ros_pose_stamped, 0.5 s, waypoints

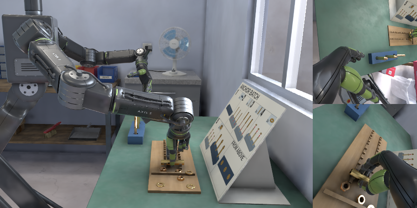R 471 -409 30, -1 0 -100, 26 97 0, 12, tips 15 32 124, 24 59 126, 7 59 125, -10 41 57, -22 41 52. L 467 182 189, -65 -67 -36, -68 31 66, 96, tips 15 12 123, 21 -106 124, 4 -106 125, -13 -107 122, -28 -104 102. Base. Camera 186 -1312 441, 24 94 -23, 97 -24 2
right_pose: {position: {x: 0.4713, y: -0.4090, z: 0.0297}, orientation: {x: -0.131, y: -0.991, z: 0.002, w: 0.007}}
right_gripper: {position: 0.0115}
right_thumb: {thumb_x: 0.0147, thumb_y: 0.0325, thumb_z: 0.1242}
right_index: {index_x: 0.0243, index_y: 0.0586, index_z: 0.1258}
right_middle: {middle_x: 0.0067, middle_y: 0.0593, middle_z: 0.1252}
right_ring: {ring_x: -0.0098, ring_y: 0.0410, ring_z: 0.0573}
right_little: {little_x: -0.0216, little_y: 0.0410, little_z: 0.0519}
left_pose: {position: {x: 0.4666, y: 0.1822, z: 0.1892}, orientation: {x: 0.588, y: -0.577, z: 0.003, w: 0.566}}
left_gripper: {position: 0.0960}
left_thumb: {thumb_x: 0.0151, thumb_y: 0.0120, thumb_z: 0.1231}
left_index: {index_x: 0.0211, index_y: -0.1057, index_z: 0.1242}
left_middle: {middle_x: 0.0040, middle_y: -0.1062, middle_z: 0.1253}
left_ring: {ring_x: -0.0125, ring_y: -0.1069, ring_z: 0.1216}
left_little: {little_x: -0.0281, little_y: -0.1044, little_z: 0.1022}
base: {forward: 0.0000, left: 0.0000, turn_left: 0.000}

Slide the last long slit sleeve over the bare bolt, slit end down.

right_pose: {position: {x: 0.4717, y: -0.4092, z: 0.0586}, orientation: {x: -0.127, y: -0.992, z: -0.002, w: 0.002}}
right_gripper: {position: 0.0000}
right_thumb: {thumb_x: 0.0178, thumb_y: 0.0540, thumb_z: 0.1156}
right_index: {index_x: 0.0218, index_y: 0.0459, index_z: 0.1218}
right_middle: {middle_x: 0.0054, middle_y: 0.0499, middle_z: 0.1204}
right_ring: {ring_x: -0.0105, ring_y: 0.0416, ring_z: 0.0567}
right_little: {little_x: -0.0214, little_y: 0.0416, little_z: 0.0505}
left_pose: {position: {x: 0.4663, y: 0.1829, z: 0.1891}, orientation: {x: 0.591, y: -0.575, z: 0.007, w: 0.566}}
left_thumb: {thumb_x: 0.0150, thumb_y: 0.0119, thumb_z: 0.1231}
left_index: {index_x: 0.0211, index_y: -0.1056, index_z: 0.1242}
left_middle: {middle_x: 0.0039, middle_y: -0.1062, middle_z: 0.1253}
base: {forward: 0.0005, left: 0.0003, turn_left: 0.000}
